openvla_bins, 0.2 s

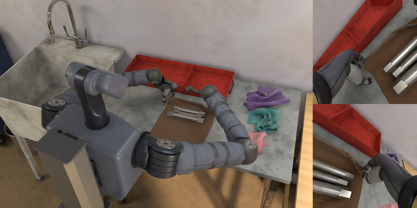R 270 29 1574, 5 74 67, 47 -61 64, 0, tips 14 43 122, 17 52 124, 7 45 63, -10 43 56, -22 42 51. L 64 -25 1667, 0 78 62, -58 51 -64, 40, tips 15 -9 125, 15 -84 126, 7 -44 74, -10 -41 65, -21 -39 59. Base. Camera 1141, -6 -73 -68

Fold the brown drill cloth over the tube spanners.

128 126 127 130 127 124 0 128 128 128 128 128 128 128 128 128 128 128 128 128 128 128 129 126 130 129 128 128 108 128 128 128 128 128 128 128 128 128 128 128 128 128 128 128 128 128 128
